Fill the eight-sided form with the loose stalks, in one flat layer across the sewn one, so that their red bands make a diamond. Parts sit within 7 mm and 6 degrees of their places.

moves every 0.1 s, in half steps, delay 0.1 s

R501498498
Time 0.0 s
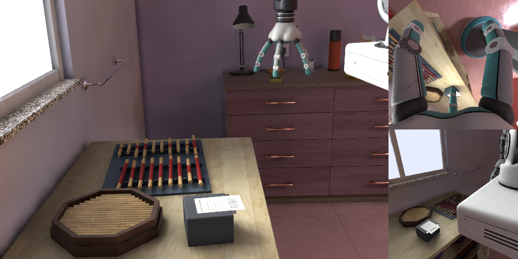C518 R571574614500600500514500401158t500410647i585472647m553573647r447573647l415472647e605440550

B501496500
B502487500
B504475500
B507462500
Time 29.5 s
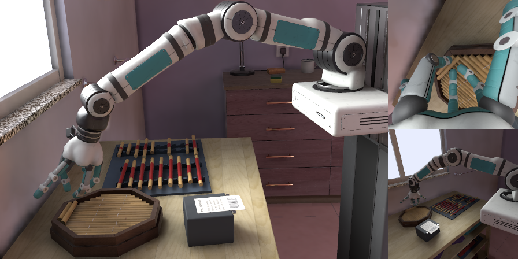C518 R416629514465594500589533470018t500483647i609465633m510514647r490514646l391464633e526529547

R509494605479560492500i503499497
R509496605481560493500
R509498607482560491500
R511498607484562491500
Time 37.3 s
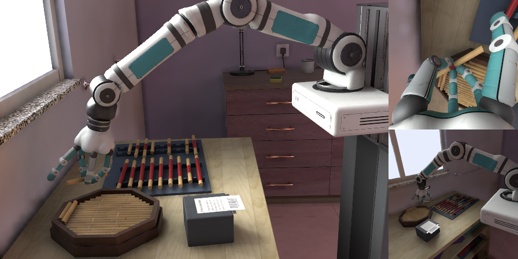C518 R421628529470595501575524438010t500487647i596469641m508511647r492511647l405469642e527520555

R497506401519440507500
R496514412521442508500
R496526428521444508500
R495530453515456506500
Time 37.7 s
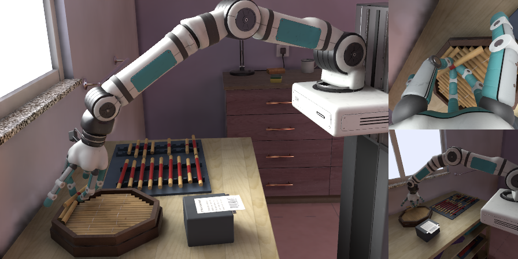C518 R420631508465594502592535480010t500487647i596469641m508511647r492511647l405469642e527527545

R495526480507478504500
R497514497
hold
R501498504
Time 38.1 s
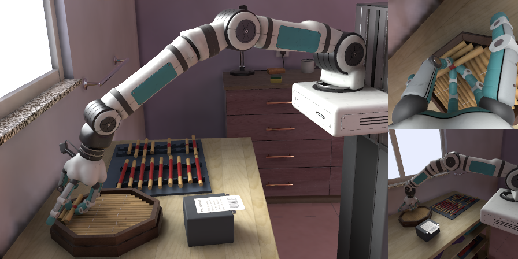C518 R419636504462593502593538496010t500487647i596469641m508511647r492511647l405469642e526534541

Rm500495498r500495498l500500499
hold
hold
hold
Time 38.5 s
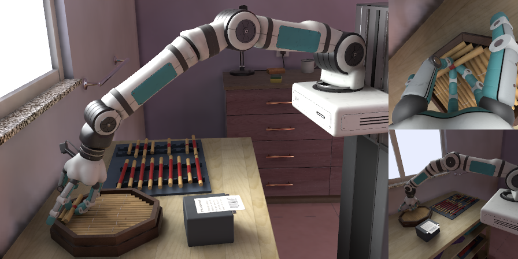C518 R419636504462593501593538496010t500487647i596469641m508510647r492511647l405469642e526534541

R503498505
hold
R501496504
R501496502
hold
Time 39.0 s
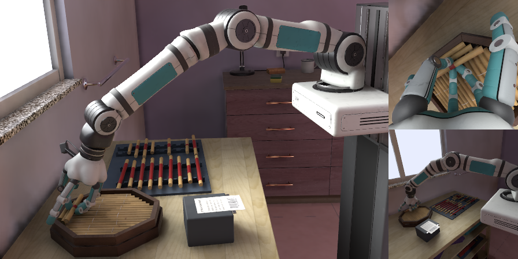C518 R419636504462593501592538496010t500487647i596469641m508510647r492511647l405469641e526534542

Rt500505498m500496499r500497499
R501500502t500502499m500499499r500499499
R501502502t500499500m500501500r500501500
Rr499501500
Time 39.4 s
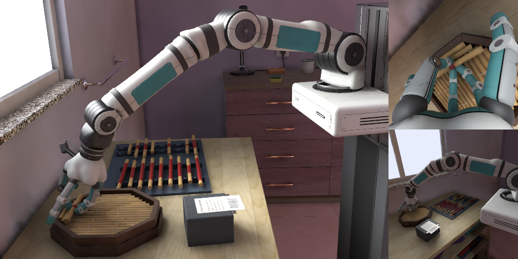C518 R419636504462593501592538496011t500486647i596469641m508511647r492511647l405469641e526534542

Rm501501500
R499498502t500499500r499501500
R498498501t500497500m503502500r498502500
R499496502t500494499i506498497m503504500r497504500l494498497
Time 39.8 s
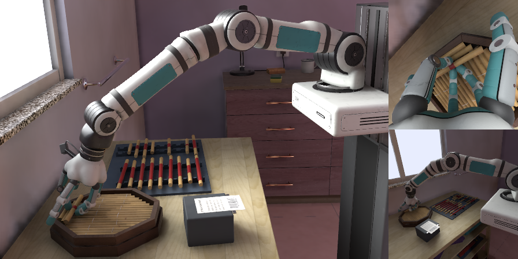C518 R418637504462593501592538496014t500485647i596469641m508512647r491512647l405469641e526534542

R503492503i510496493l490497494
R505484504t500497499i512496491r498502500l489497493
R506476508498504499500t500500499i510497492l489497492
R512466531490522497500t500501500i508498493l492497493
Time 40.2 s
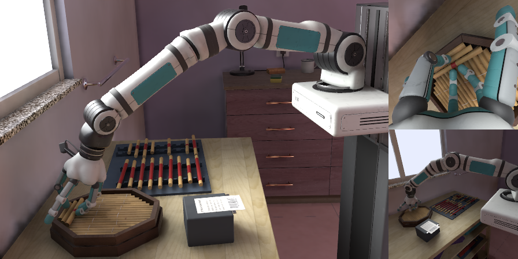C518 R418636504462593501593538496022t500480647i602467638m511515647r489515647l398467638e526533542

R521462556483540495500i505498496l494498495
R533468582479552492500i503499497
R540480599479558492500l496499496
R542490606479560492500l498499498
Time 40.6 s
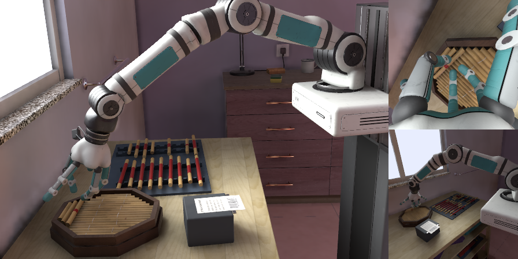C518 R422630512465594501590534474023t500480646i612464630m511516647r488515647l390464632e528522547

R542496606481560493500
R542498606482560491500l498499498
R542498606482560491500l499500499
R542498608483562493500
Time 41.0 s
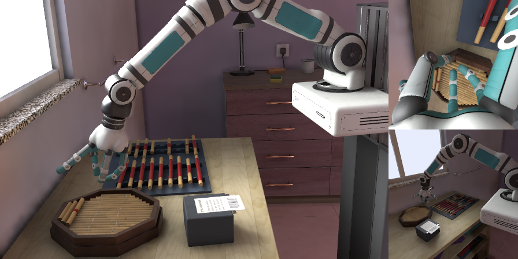C518 R432628537471596501567521429023t500480646i612464629m511516647r488515647l388463630e531510558

R542498608483562493500
R542498606486560492500
R542498606486560490500
R540498605486562492500
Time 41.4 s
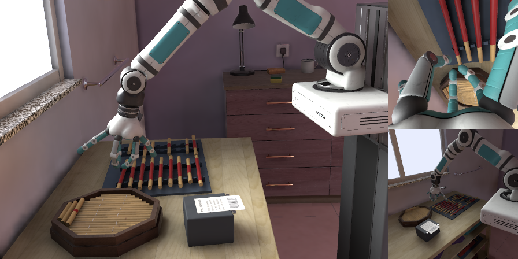C518 R441628560477597501529508405023t500480646i612464629m511516647r488515647l387464629e534503569

R542498606488562492500
R542498606490562491500
R542498606490562491500
R540498605490562493500
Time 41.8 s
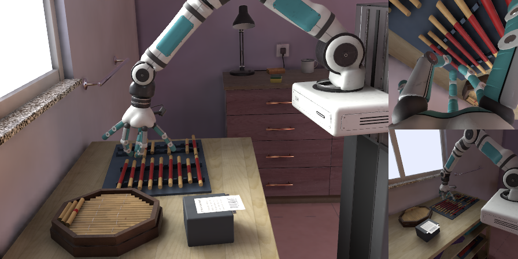C518 R450628582483599501483498401023t500480646i612464629m511516647r488515647l387464629e537499579

R542498606492562491500
R542498606494562492500
R540498605494562492500
R543502604494562492500
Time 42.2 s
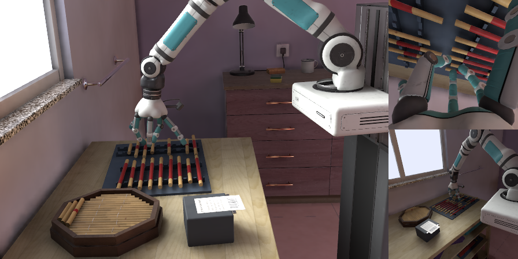C518 R459628605489599500440494420023t500480646i612464629m511516647r488515647l387464629e540497590

R541506603496562493500
R539518596496562491500
R534530585498562491500
R522540554498564491500
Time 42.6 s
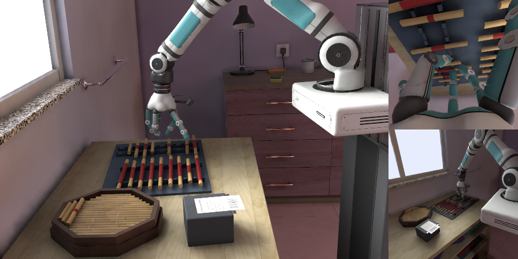C518 R466629624494600500413495451023t500480646i612464629m511516647r488515647l387464629e541499600

R510538524500560494500
R505524506501536496500
hold
hold
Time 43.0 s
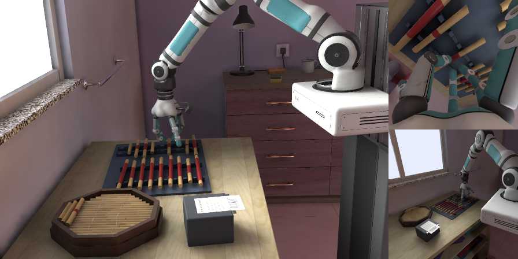C518 R470638634500600500400500494023t500480646i612464629m511516647r488515647l387464629e538504605

R501498498500500500500
hold
R500500500
R502510499
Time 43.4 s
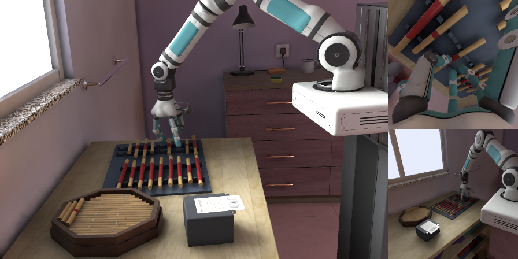C518 R470638634500600500400500494023t500480646i612464629m511516647r488515647l387464629e538505605

R502522499
R502526499
R500520500
R502514501
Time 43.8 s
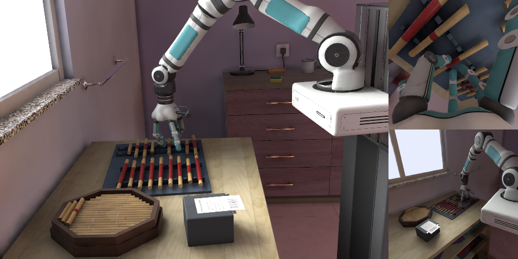C518 R470642634500600500400500494023t500480646i612464629m511516647r488515647l387464629e537507606

R502506499
R502502499
hold
Rt500501500m499498500r501499500
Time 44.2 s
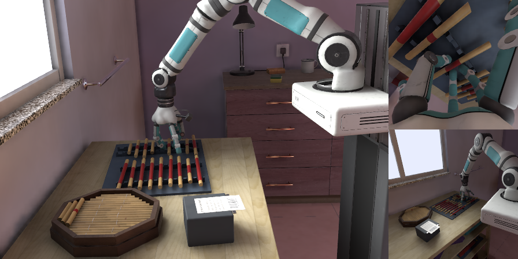C518 R470644634500600500400500494023t500480646i612464629m511516647r488515647l387464629e536508606

Rt500505500m497495500r503496500
hold
Rt500505500m496495500r503496500
Rt500501499m498498499r501499499
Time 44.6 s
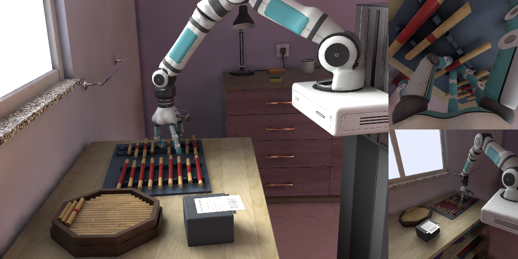C518 R470644634500600500400500494015t500485647i612464629m509512647r491513647l387464629e536508606

Rt500504498i499500501m497496498r503497498l503501503
Rt500505497i497501503m498496497r503497497l506502505
R502492501i495501504r502497498
R502484501i494502505l506502505
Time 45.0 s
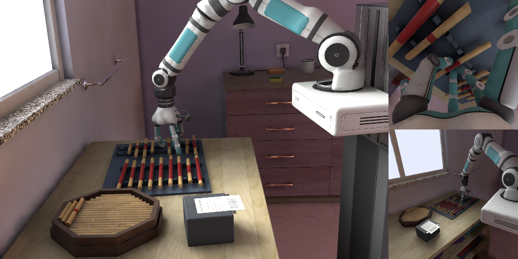C518 R470644634500600500400500494011t500486646i611464630m507510646r492511646l391465633e536508606

R502470501i494502505l506502505
R502460499i495502504l506502505
R502470499i495502504l506502504
Ri494502504l503501502
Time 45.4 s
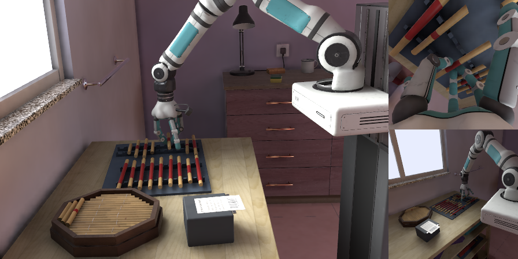C518 R470638634500600500400500494011t500486646i604466636m507510646r493511646l397467638e538505605

hold
Ri495502503r500497499l503501502
hold
Ri497501502
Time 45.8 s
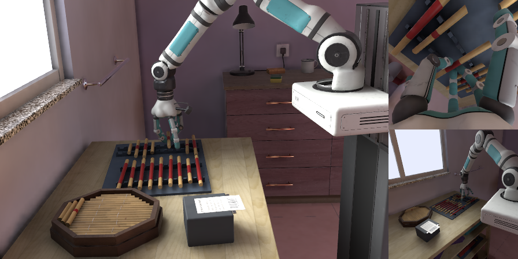C518 R470638634500600500400500494011t500486646i599468639m507510646r492511646l401468640e538505605

R501498498
R501500496i498500502m500497499r501497499
hold
R502498499
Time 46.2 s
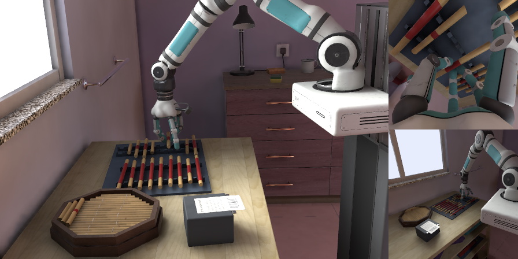C518 R470638634500600500400500494011t500486646i597469641m507510646r492511646l403469641e538505605

hold
hold
R500478494501474504500
R497458482500448506500
R487452452502438509500
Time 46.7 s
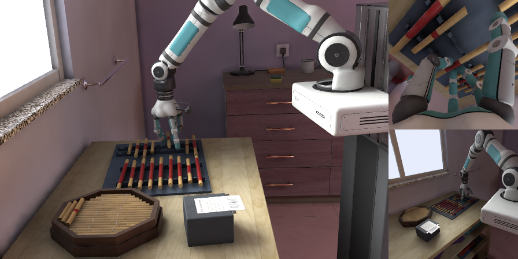C518 R470637633499600500401499487011t500486646i596469642m508511646r492511646l403469641e539503604

R476462422504436507500
R468476401504436507500
R465488396504438507500
R465494396504438507500
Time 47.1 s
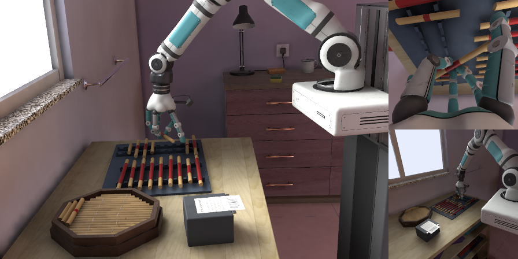C518 R465629619493600501418495444011t500486646i596469642m508511646r492511646l403469641e541497596

R467496397506438508500
R467498397506438508500
R465498396508438509500
R465498396508438509500
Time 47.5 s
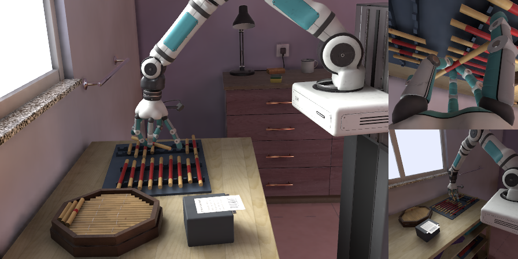C518 R457628596488599501452495412011t500486646i596469642m508511646r492511646l403469641e539497586

R465498396508438509500
R467498397510438507500
R467498397512438508500
R465498396512440508500
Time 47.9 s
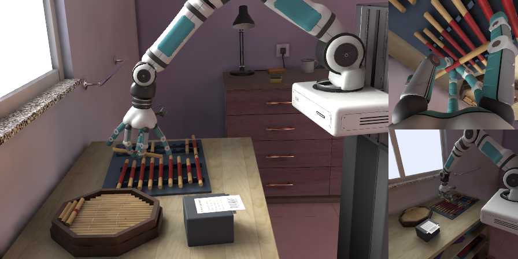C518 R449628574482598501497500400011t500486646i596469642m508510646r492511646l403469641e537499575

R465498398512440510500r501496498
R467500397512440508500
R467498397514438508500
R465498396516440509500
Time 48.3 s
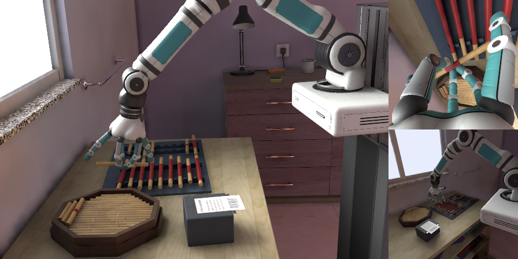C518 R441628551476597501541511409011t500486646i596469642m508510646r492511646l403469641e535503565

R465498398516440509500
R467498399517440507500
R467498399519440507500
R464502400518440509500
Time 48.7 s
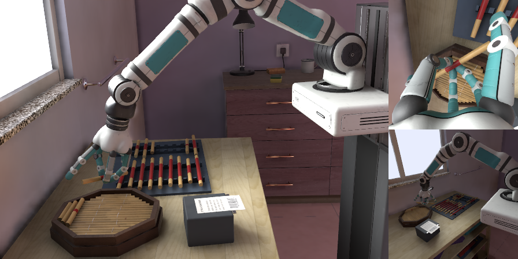C518 R433628529470596501575524439011t500486646i596469642m508510646r492511646l403469641e532511554

R464508402518442509500
R467520418521444508500
R475528436519448507500
R485528466511468505500
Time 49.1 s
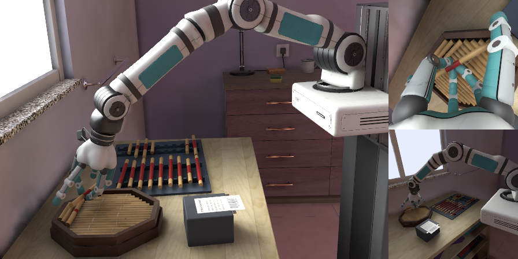C518 R425631508465594502592535480011t500486646i596469642m508510646r492511646l403469641e529523544

R492522491m501496499r500496498
R498510501
hold
hold
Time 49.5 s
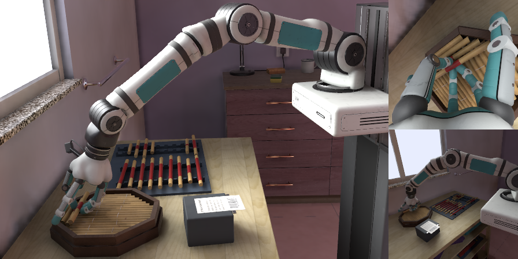C518 R422636503463593501593537496010t500486646i596469642m508510646r492510645l403469641e528530541

hold
R501498502
hold
R501498504
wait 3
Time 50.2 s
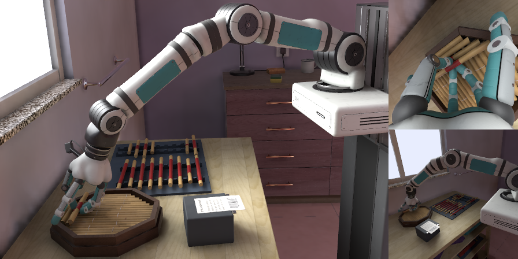C518 R422636504462593501593538495010t500486646i596469642m508510646r492510645l403469641e528530541

R503500505500498500500t500502499m500499499r500498499
R503502505t500499500m500499500r500499500
Rm500501500r500501500
Rm501501500r499501500
R496498501t500500499r499501500
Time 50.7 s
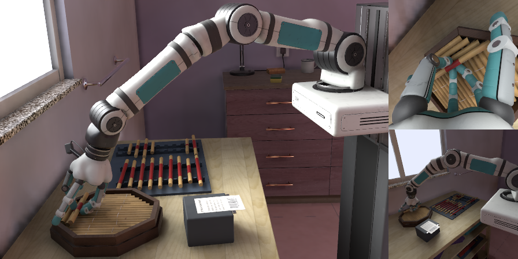C518 R422637504463593501593537496012t500484646i596469642m508510647r492511646l403469641e528530541

R493498502t500499500m502501500r498501500
R497496503t500496500m502503500r498503500
R501492502t500497500
R503484503i506498496m502504500l495498497
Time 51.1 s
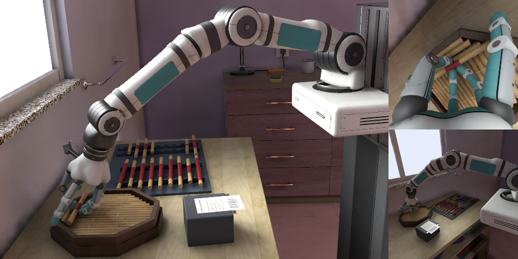C518 R421637504463593501593537496015t500483646i596469642m510512646r491512645l403469641e527531542

R504476507498504499500t500501500i517495487m500501500r500501501l485495488
R508466529490522497500t500502499i515495488m498498499r500499500l487495489
R513464556483542493500t500500501i512496490m499500500r499501501l490497491
R516470582480554490500t500500501r499500500
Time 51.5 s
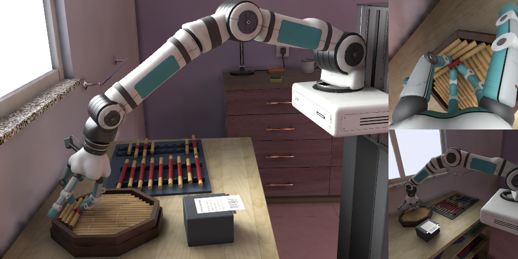C518 R422632506463593501592536489019t500482646i608465634m510514646r490514646l393465635e528527543

R520482597480560490500t500503499i499500501m499498499r502498499l496499497
R522490604482560491500t500501500i501500499m501501500r500501500l496498496
R523494607482560489500t500503498i499501501m499498499r502498499l497499497
R523496607482560489500t500499501i502500499m501501501r500500501l497499497
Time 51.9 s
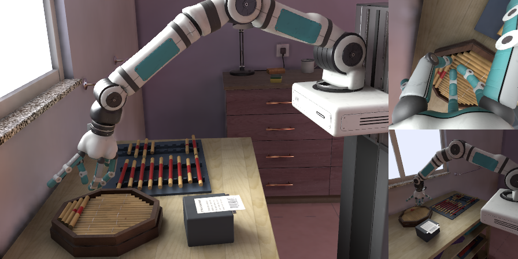C518 R426628525470595501581526447016t500484646i611464630m509513646r490513646l390464632e529517552

R522498606484562489500t500501500i500500501m499499500r500499500l499500499
R522498606486562490500t500503499i496501504m498498499r501498499l505502504
R522498606486560490500t500499501i500499500m500500501r500500501l499500500
R523498607488560490500i501500499m501501501
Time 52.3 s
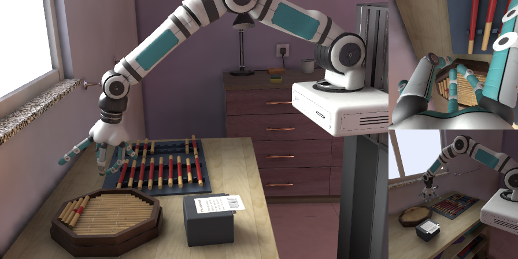C518 R430628548478598501549512414015t500484646i612464630m509513646r491513646l389464630e529512563

R523498607489562488500r499501501
R522496606491562489500t500499500
R522498606493562490500i502499498
R522498604495562490500
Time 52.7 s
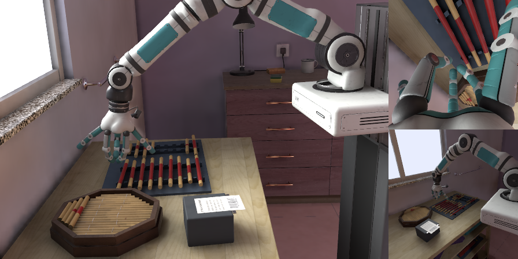C518 R435628570486599501506502400017t500483647i611464631m510513647r490513647l388464629e529509574

R522498604495562490500i502499498
R522498606495562490500
R523500607496564491500
R522498604499564489500
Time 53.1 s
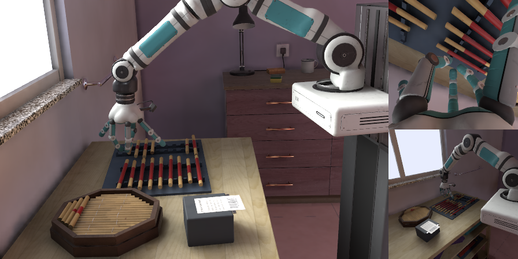C518 R440628593494600501461498408018t500483646i613463629m510514647r490513647l388464629e529510584

R522498604499562489500
R522502604501562490500
R523508602503562490500
R520518595503562490500
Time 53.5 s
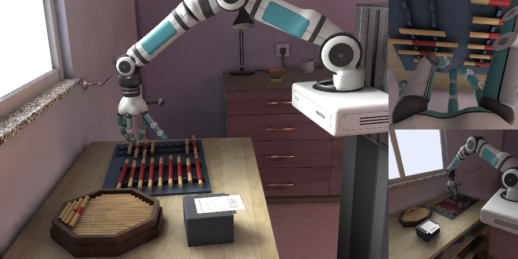C518 R445629615502600501423502436018t500483646i613463629m510514647r490513647l388464629e529513595

R518532582505562491500
R510538551505562491500
R505536520507558491500
R503522505506538493500
